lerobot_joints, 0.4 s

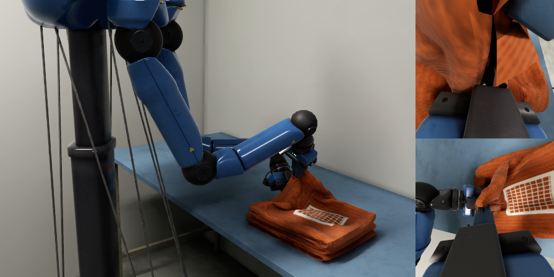R joints -19 19 97 30 -99 -11, 523 54 985, 6 54 -84, 65 -66 -38, 3. L joints -1 3 89 41 -75 -69, 521 71 855, 28 -63 -72, -91 -41 1, 3. Torso joints 734. Base. Camera 299 -1233 1435, -5 96 -26, 100 5 1
{"right_j1.pos": -19.2, "right_j2.pos": 18.9, "right_j3.pos": 97.0, "right_j4.pos": 29.8, "right_j5.pos": -98.8, "right_j6.pos": -11.2, "right_grip.pos": 3, "left_j1.pos": -0.5, "left_j2.pos": 3.5, "left_j3.pos": 89.2, "left_j4.pos": 40.7, "left_j5.pos": -75.3, "left_j6.pos": -69.5, "left_grip.pos": 3, "t1.pos": 734.3, "forward.pos": 0.0, "left.pos": 0.0, "turn_left.pos": 0.0}

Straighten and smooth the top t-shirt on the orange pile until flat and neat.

{"right_j1.pos": -19.2, "right_j2.pos": 18.9, "right_j3.pos": 97.0, "right_j4.pos": 29.8, "right_j5.pos": -98.8, "right_j6.pos": -11.2, "right_grip.pos": 0, "left_j1.pos": -0.6, "left_j2.pos": 3.1, "left_j3.pos": 89.7, "left_j4.pos": 40.6, "left_j5.pos": -75.4, "left_j6.pos": -69.3, "left_grip.pos": 3, "t1.pos": 734.3, "forward.pos": 0.0, "left.pos": -0.2, "turn_left.pos": 0.0}
